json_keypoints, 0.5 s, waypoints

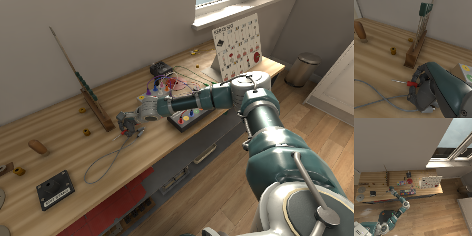R 595 -55 18, -7 42 -91, 99 16 -1, 1, tips 17 34 106, 20 56 108, 6 44 63, -10 41 57, -22 41 52. Base. Camera 121 -43 600, 56 -33 -76, -51 -86 0
{"arm": {"points": [603.5, -104.5, 127.3, 584.7, -56.3, 18.5, 605.1, -53.1, 18.4], "thumb": [17.2, 34.2, 106.5], "index": [20.3, 56.1, 108.4], "middle": [6.4, 43.6, 63.3], "ring": [-9.8, 40.8, 56.8], "little": [-21.6, 40.6, 51.7]}, "base": [0.0, 0.0, 0.000]}

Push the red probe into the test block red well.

{"arm": {"points": [609.7, -114.0, 220.0, 598.7, -114.0, 100.1, 617.0, -105.9, 100.1], "thumb": [18.5, 45.9, 100.6], "index": [20.8, 44.1, 101.3], "middle": [6.5, 45.6, 62.3], "ring": [-9.8, 42.8, 55.8], "little": [-21.3, 40.7, 51.4]}, "base": [0.1, -0.2, 0.000]}
